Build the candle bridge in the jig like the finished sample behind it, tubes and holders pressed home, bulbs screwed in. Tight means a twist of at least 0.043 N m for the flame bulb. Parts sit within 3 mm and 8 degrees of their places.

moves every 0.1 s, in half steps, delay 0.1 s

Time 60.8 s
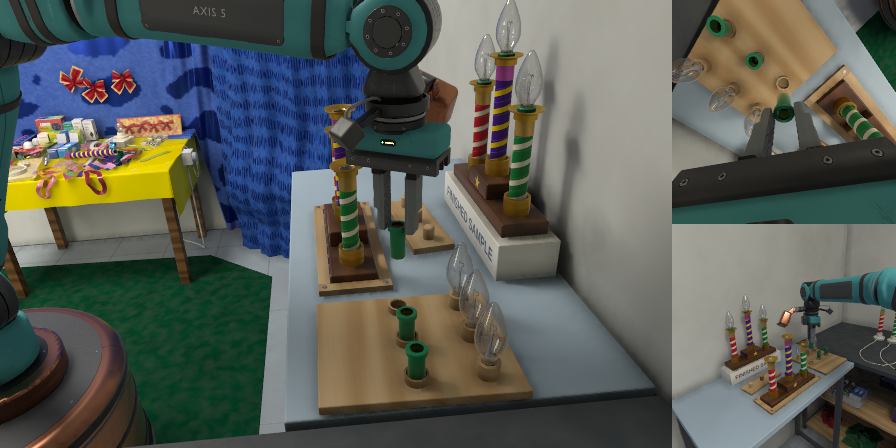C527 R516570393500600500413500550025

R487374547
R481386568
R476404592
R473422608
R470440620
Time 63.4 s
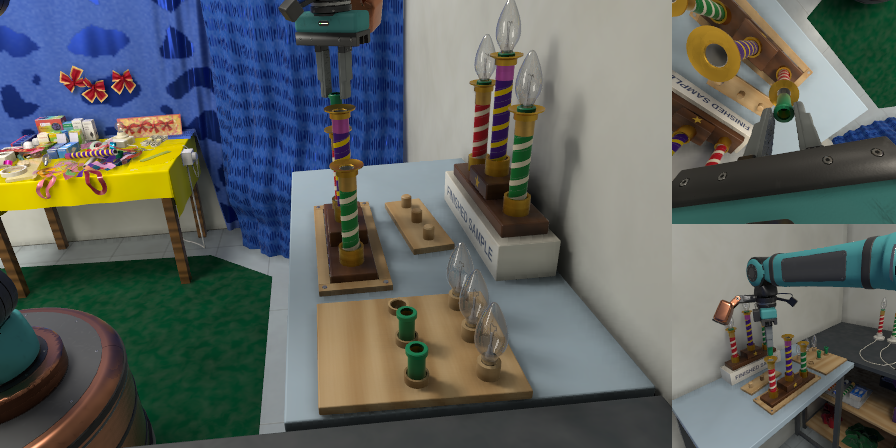C527 R498550467500600500413500550025

R498530502
R498530502
R498534502
R498538502
R498536502
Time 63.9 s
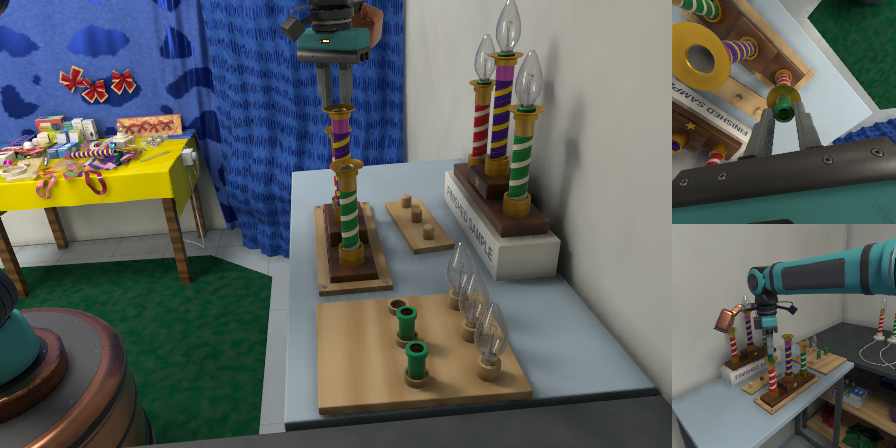C527 R498556467500600500413499550025

R498532502
R498526502
hold
hold
hold
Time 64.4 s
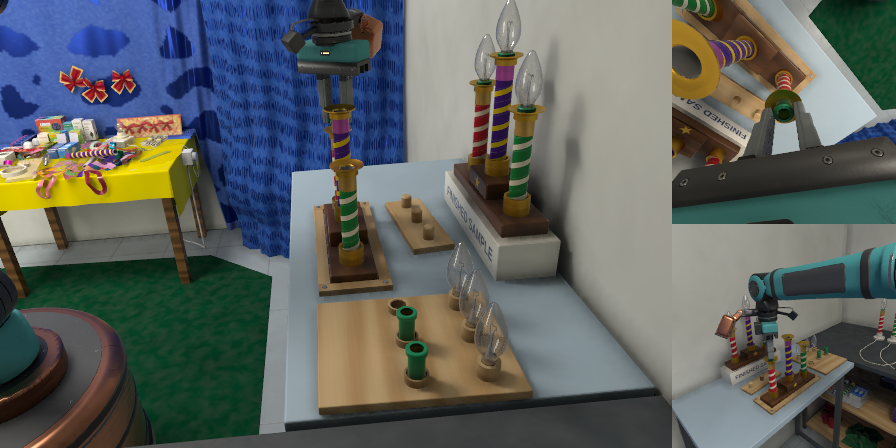C527 R498560467500600500413500550025

R500510502
R500504502498500500510
R498504502498500500507
R498502502
hold
R498496502
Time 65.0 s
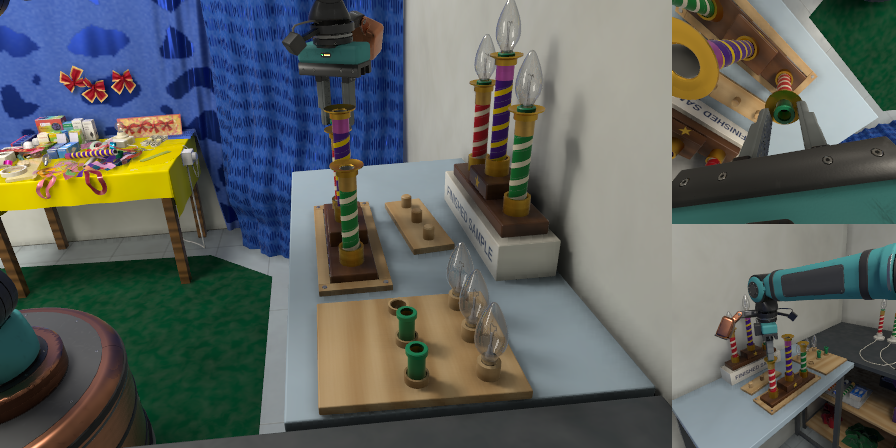C527 R498560467500600500413500550032

R498488502
R498480502
R498480502
hold
hold
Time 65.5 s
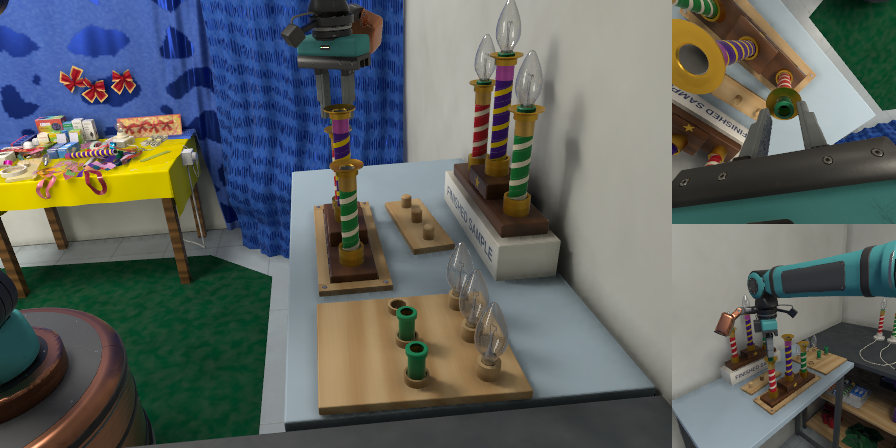C527 R498557467500600500413500550032

hold
R498500502500500500482
hold
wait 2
R498504502
R498512502
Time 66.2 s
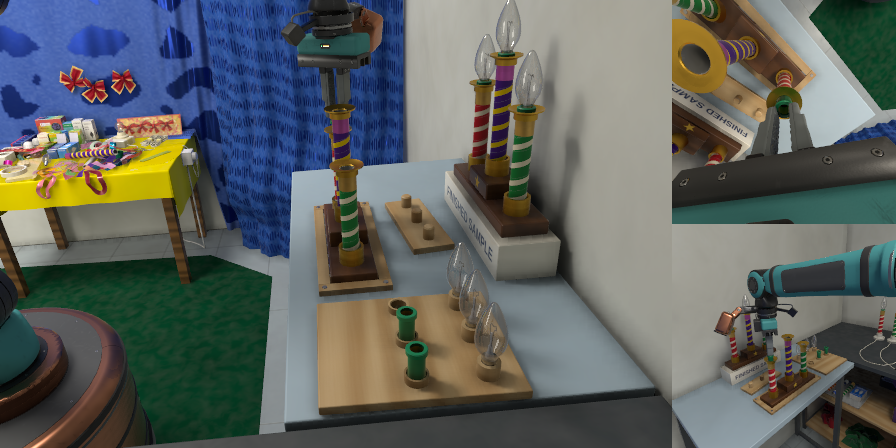C527 R498557467500600500413500550014

R498518502
R498522502
R498526502
R498532502
R498538502
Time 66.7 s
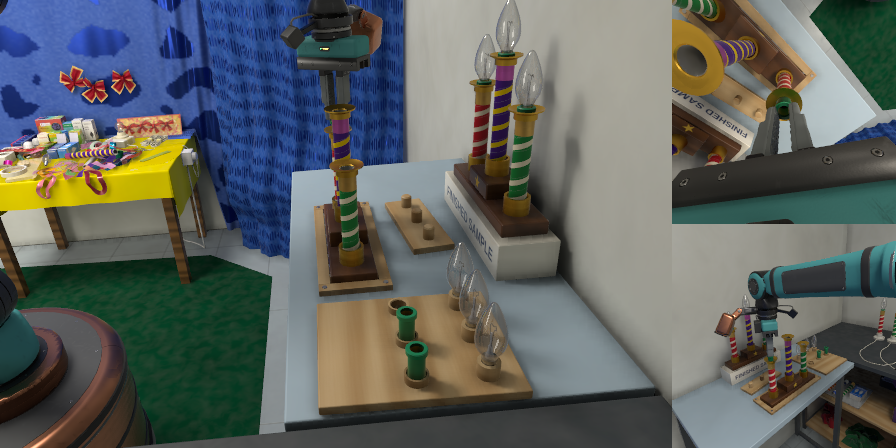C527 R498558467501600500413501550014

R498540502
R498534502
R498532502
R498534502
hold
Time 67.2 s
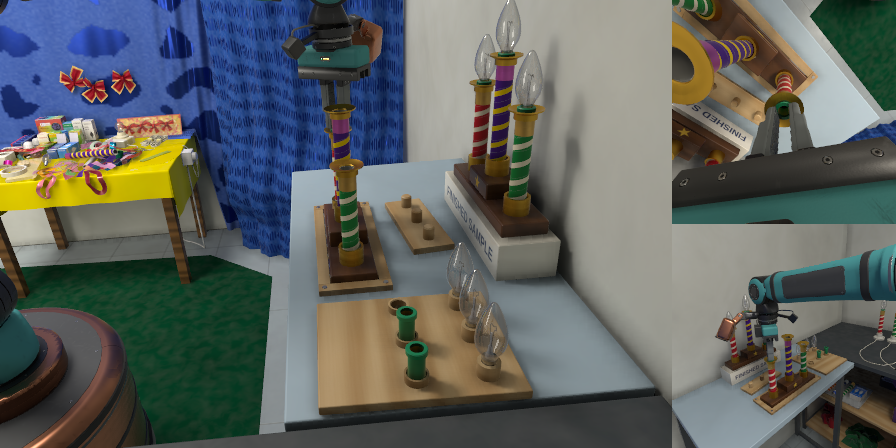C527 R498562467501600500413501550014

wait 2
R498518502
R498502502
R498482502500498502500
R500460500500496500500
R505428486500488500500
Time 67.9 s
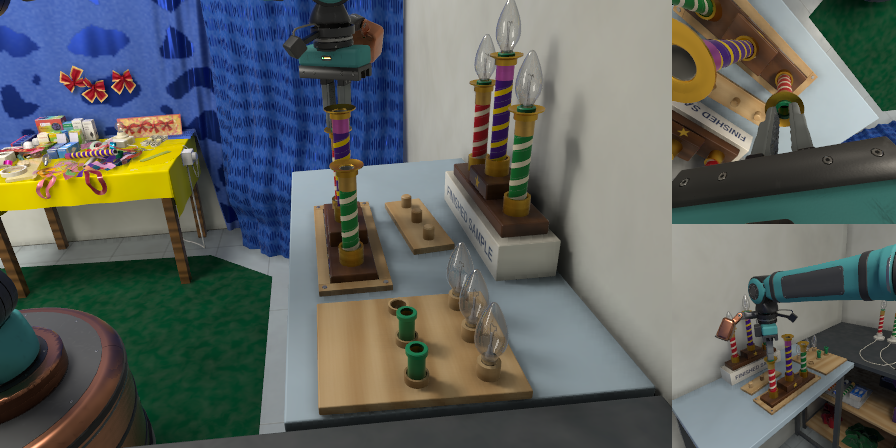C527 R498561467500600500413500549014

R515410469500478500500
R532416439500468500500
R549436413500462500500
R562464390500458500500
R565486380500456500500
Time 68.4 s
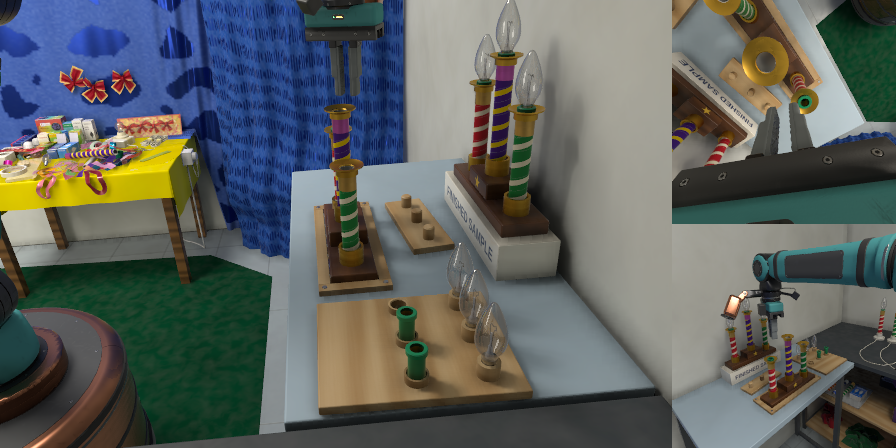C527 R504545457500600501405500532014

R563500374498454500500
R557506371498454500526
R550508366498452500500
R540510365498452500500
R526510362500450500500
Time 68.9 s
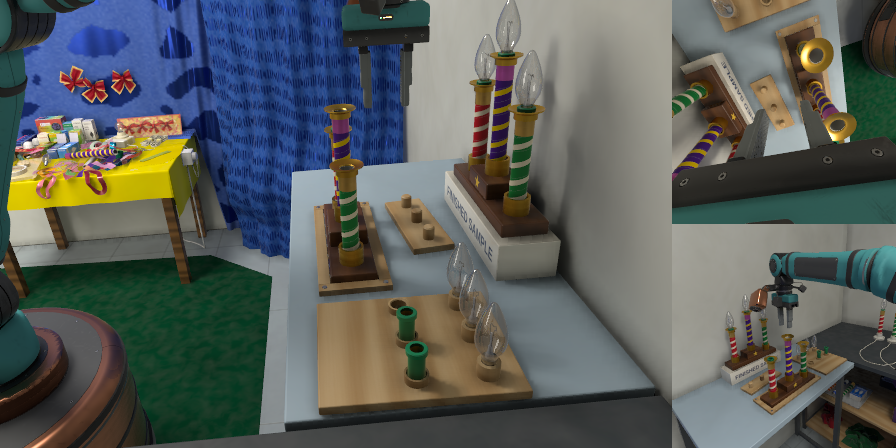C527 R517545430500600501400500499040

R512510363500450500500
R500510361498450500500
R492510362498450500500
R488520364498452500500
R483534368498452500500
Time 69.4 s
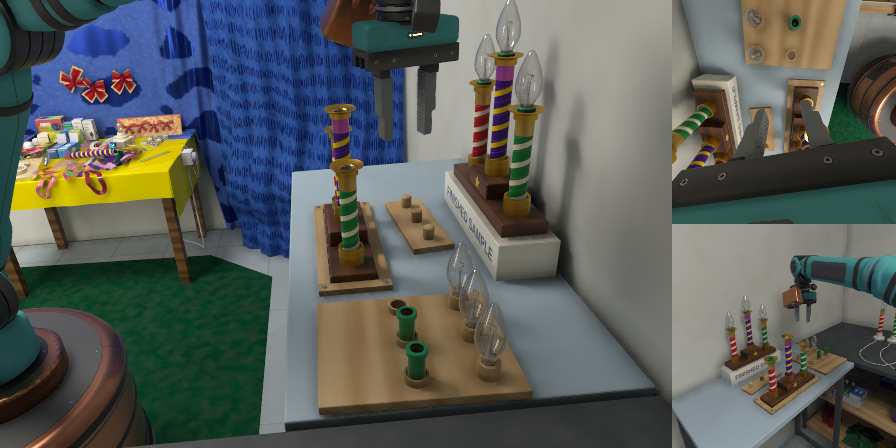C527 R519547400500600501407500463040

R484560382498454500500
R486584400498454500500
R489610431500456500500
R493626455500458500500
R494632479500460500500
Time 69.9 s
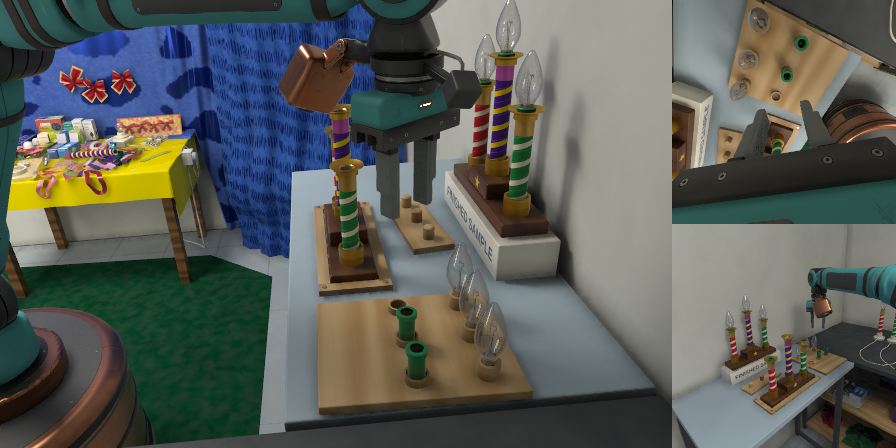C527 R517563379500600501425500434040

R495630491498464500500
R496610500498472500500
R498582502498482500500
R498548504500490500500
hold
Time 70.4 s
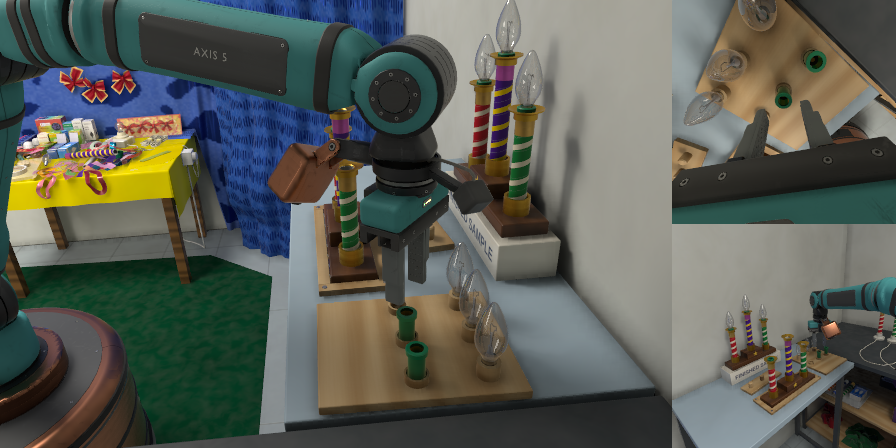C527 R517586377500600500441500419040

hold
hold
hold
R500510502
R500520502500500500494
R500528502
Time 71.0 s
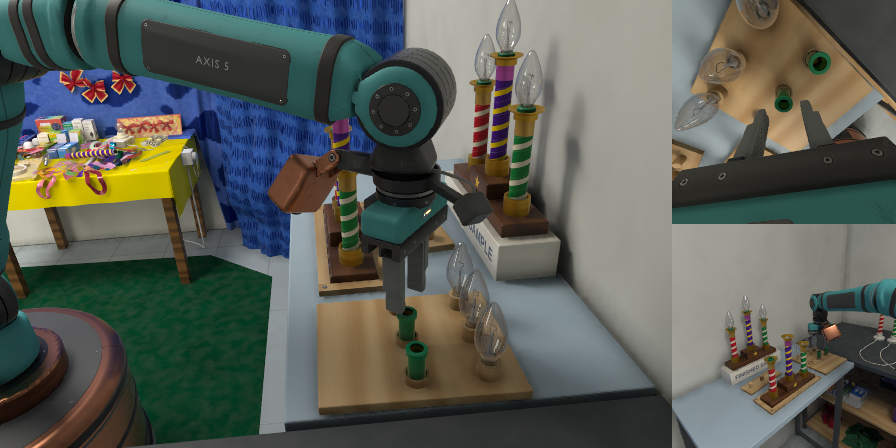C527 R517589377500600500442500419037

R498530502
R498524502
R498518502
hold
hold
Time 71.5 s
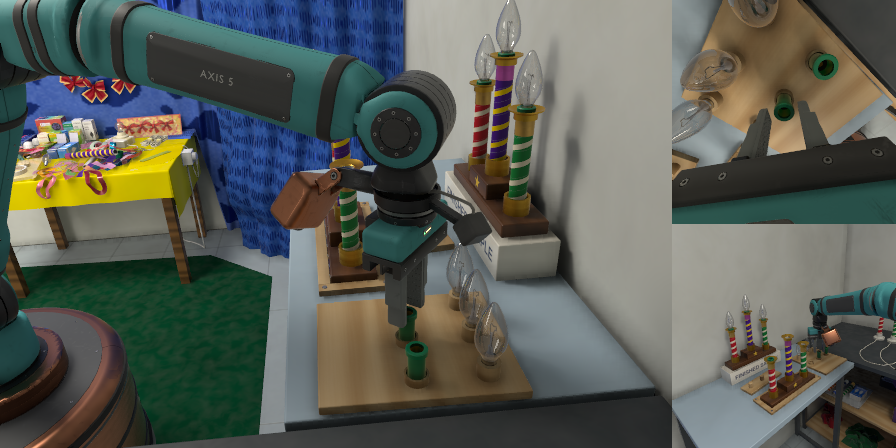C527 R517594377500600500442500419034

hold
R498500502500500500466
hold
hold
hold
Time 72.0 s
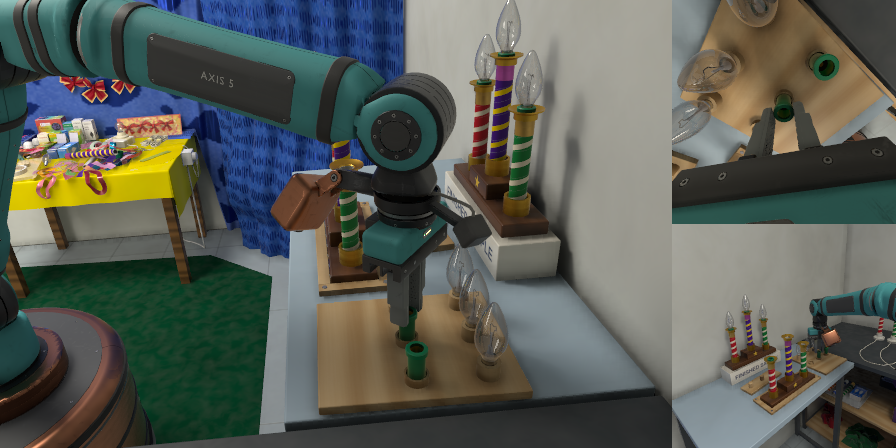C527 R517594377500600501442500419024

hold
hold
R498484502
R498464502
R498432502
R497408506
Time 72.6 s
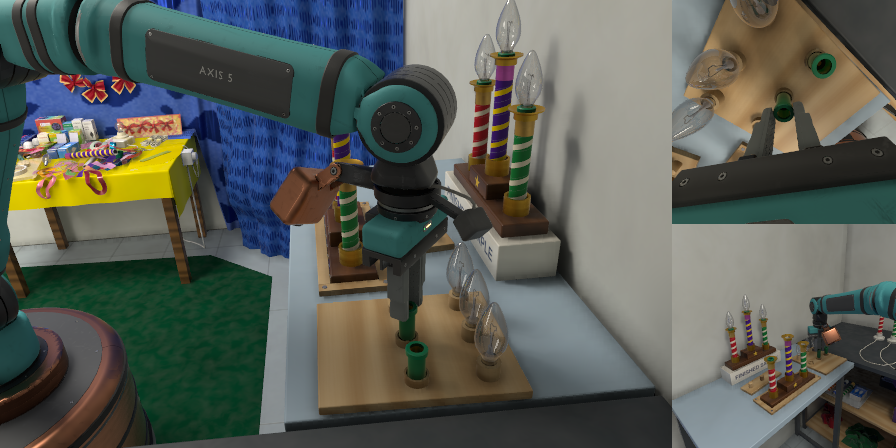C527 R517591377499600501442500419024

R494392516
R491388527
R484392543
R478400558
R474412574
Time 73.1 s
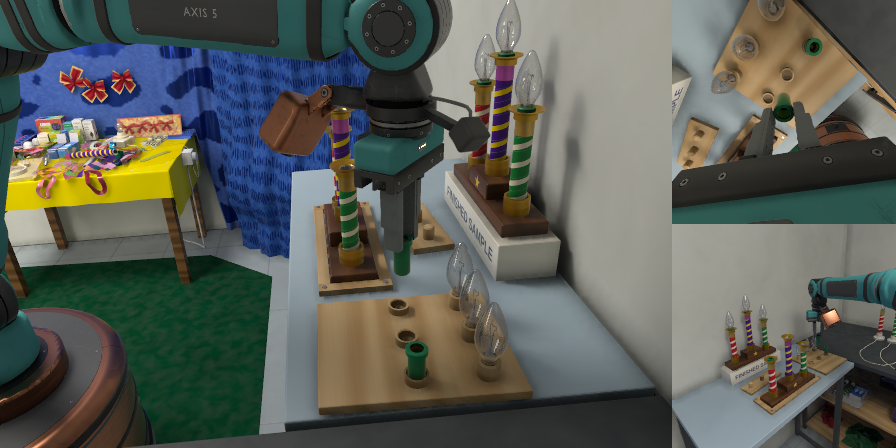C527 R515569381500600500442500419024

R469424587
R466436599
R461444609
R460450615
R460454617
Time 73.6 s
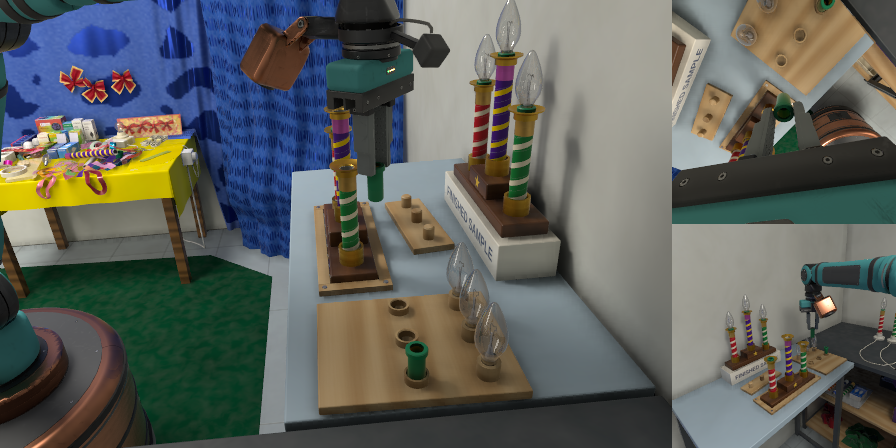C527 R509554400500600500442500419024

R460460611500500500500
R466468599
R472482576
R481498548
R489504527
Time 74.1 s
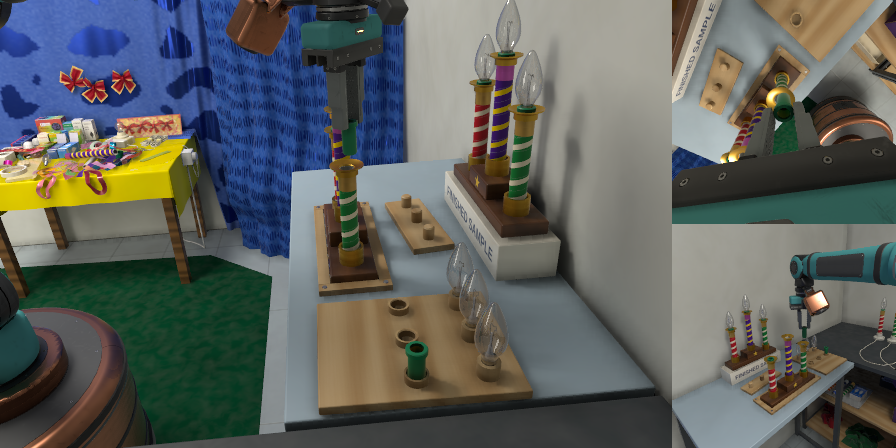C527 R502547420500600500442500419024

hold
hold
hold
hold
R498512502
R496522504
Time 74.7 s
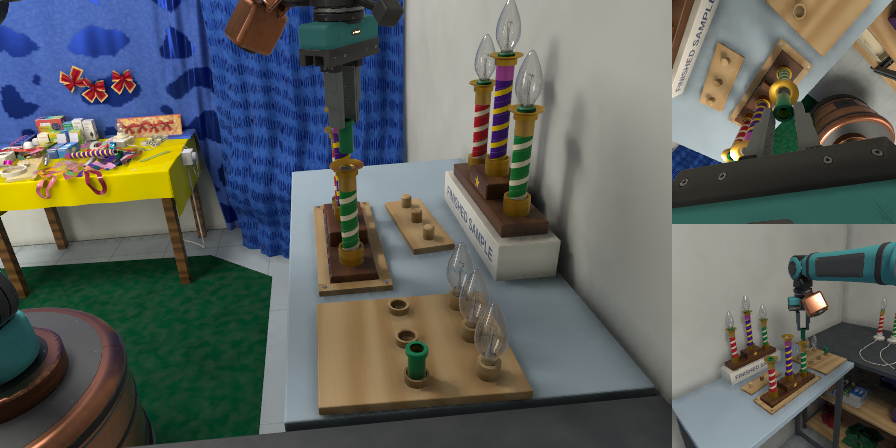C527 R501548422500600500442500419024

R496530504
R498530504
R498530502
R498532502
R498536502
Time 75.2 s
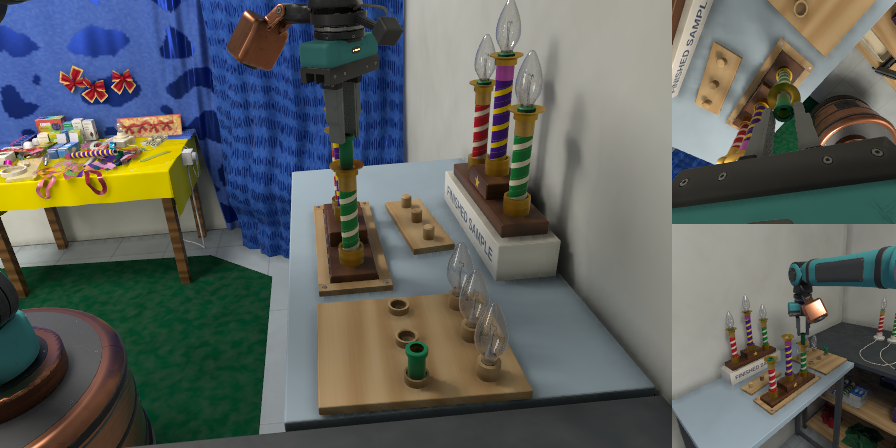C527 R501554423500600500442500419024

R498536502
R498536502
R498532502
R500526502
hold
